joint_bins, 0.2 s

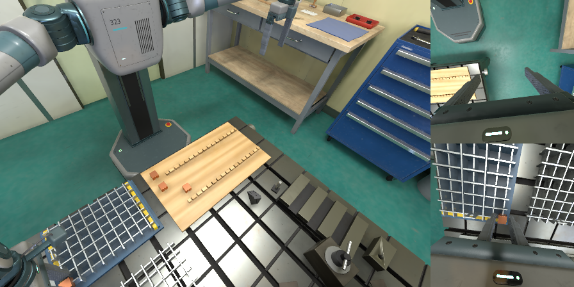R joints 81 58 -85 69 -93 86 -77, 664 -552 55, 0 0 -100, 100 -4 0, 36. L joints 118 72 -96 111 -74 107 -139, 480 448 300, 0 0 -100, 0 100 0, 128. Torso joints 585. Base. Camera 907 -340 662, -42 48 -77, 69 72 8

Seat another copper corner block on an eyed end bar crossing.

131 128 129 129 128 132 129 72 128 128 128 128 128 128 128 255 128 128 128 128
